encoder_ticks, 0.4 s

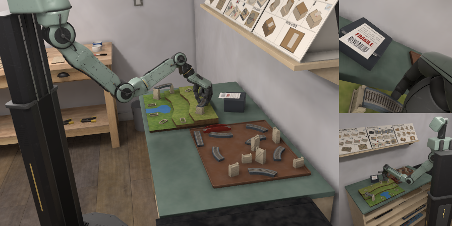R joints -48 32 79 -26 -84 44, 593 453 93, -1 1 -100, 100 1 -1, 14, tips 20 33 149, 21 77 150, 9 54 76, -14 52 67. Torso joints 705. Base. Camera 982 -1353 876, -28 86 -42, 96 28 -6
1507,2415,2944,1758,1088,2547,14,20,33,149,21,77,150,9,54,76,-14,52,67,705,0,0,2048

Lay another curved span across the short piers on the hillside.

1507,2415,2943,1758,1088,2548,16,19,31,149,21,79,151,8,53,76,-14,52,67,705,0,0,2048
